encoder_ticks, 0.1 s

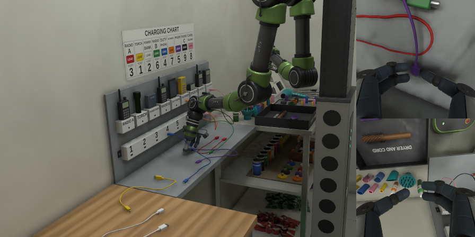R joints 44 -12 126 -20 -77 -131, 338 -489 218, 23 1 -97, 0 100 1, 21, tips 0 -19 129, 12 19 131, -12 19 131. L joints -21 7 72 -24 -76 -61, 515 66 9, 21 -33 -92, 6 94 -33, 20, tips 0 19 129, 12 -19 131, -12 -17 130. Torso joints 816. Base. Camera -281 1555 646, 48 -83 -27, -87 -49 -6
2548,1908,3481,1817,1169,555,21,0,-19,129,12,19,131,-12,19,131,1809,2123,2872,1771,1178,1357,20,0,19,129,12,-19,131,-12,-17,130,816,0,0,2048

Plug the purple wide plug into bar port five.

2548,1908,3481,1817,1169,555,21,0,-19,129,12,19,130,-12,19,131,1808,2123,2876,1771,1175,1357,20,0,19,129,12,-19,131,-12,-19,130,816,0,0,2048
